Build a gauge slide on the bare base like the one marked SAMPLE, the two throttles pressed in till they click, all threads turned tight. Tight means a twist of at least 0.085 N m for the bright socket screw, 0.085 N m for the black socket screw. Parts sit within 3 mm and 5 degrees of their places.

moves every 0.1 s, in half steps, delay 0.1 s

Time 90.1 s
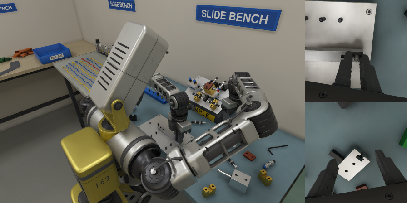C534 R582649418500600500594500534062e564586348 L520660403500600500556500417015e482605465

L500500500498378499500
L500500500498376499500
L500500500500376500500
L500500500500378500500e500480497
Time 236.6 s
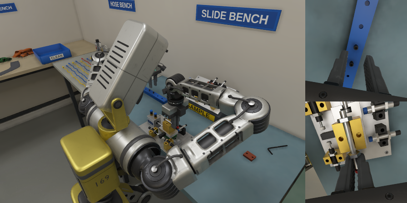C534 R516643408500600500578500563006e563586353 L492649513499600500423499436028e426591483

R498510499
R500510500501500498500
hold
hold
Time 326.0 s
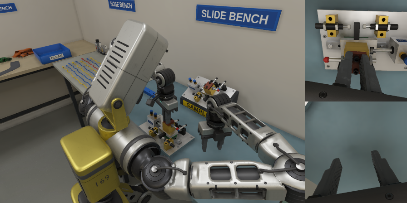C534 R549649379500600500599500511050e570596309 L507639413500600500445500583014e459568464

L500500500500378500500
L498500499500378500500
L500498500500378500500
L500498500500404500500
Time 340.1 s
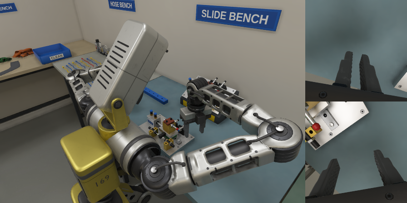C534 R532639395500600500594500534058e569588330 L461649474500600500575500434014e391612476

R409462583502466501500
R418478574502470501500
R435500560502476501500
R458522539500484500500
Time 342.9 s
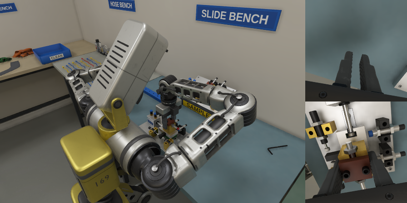C534 R510648415500600500577500564051e559588362 L461649474500600500575500434014e391611476

hold
hold
R500486500
R500464500
R500444500
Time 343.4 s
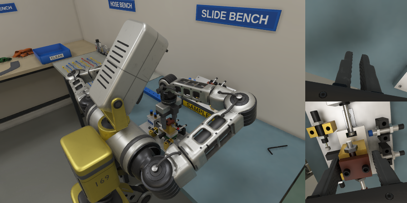C534 R510646415500600500577500564052e559587362 L461649474500600500575500434014e391611476

R501438498
R509446487500506500500
R526464467500514500500
R545486441500522500500
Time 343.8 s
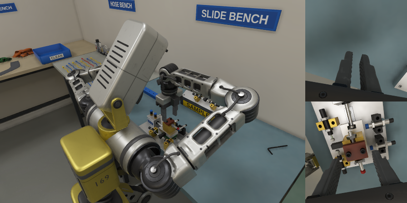C534 R511634413500600501579500561052e558582359 L460649474500600499575500434014e391611476

R561508421500530500500
R569524410499534502500
R572532406499536502500e536526381
R570536405498536499500e524526377
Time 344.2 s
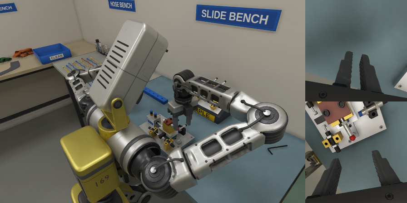C534 R524636396499600501590500543052e566584341 L461649474500600499575500434014e391611476

R569536407498534499500
R569538407498534499500
R571538408498534499500
R561534418498530499500
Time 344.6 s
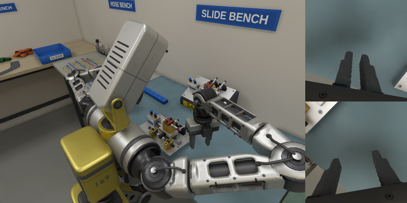C534 R539644376500600501598500518052e569592314 L461649474500600499575500434014e391612476

R547524438500524500500
R530516462500516500500
hold
hold
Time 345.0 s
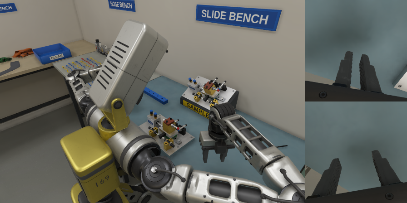C534 R548649365500600501600500502052e566600295 L461649474500600499576500434014e391612476

hold
hold
hold
R500500500
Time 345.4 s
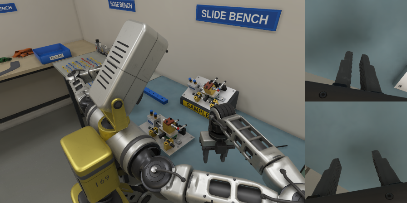C534 R548649365500600501600500503052e566600295 L461649474500600500575500434014e391612476

hold
hold
hold
hold
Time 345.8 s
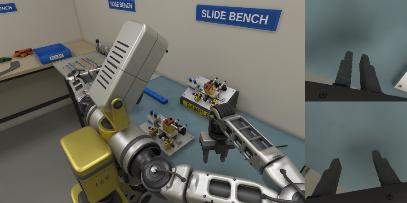C534 R548649365500600501600500503052e566600295 L461649474500600500575500434014e391612476

hold
hold
hold
hold
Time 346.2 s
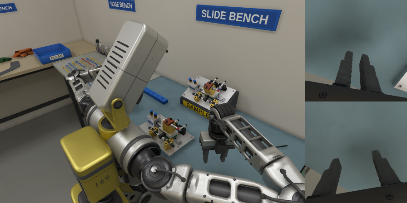C534 R548649365500600501600500503052e566600295 L461649474500600500575500434014e391612476

done
